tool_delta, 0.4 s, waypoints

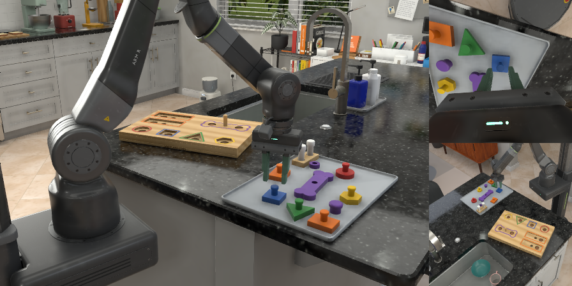R 144 466 1002, 0 100 0, -94 0 35, 34. Base. Camera 531, 0 35 94, 100 1 0

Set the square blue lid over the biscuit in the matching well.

R500499531 B500500500
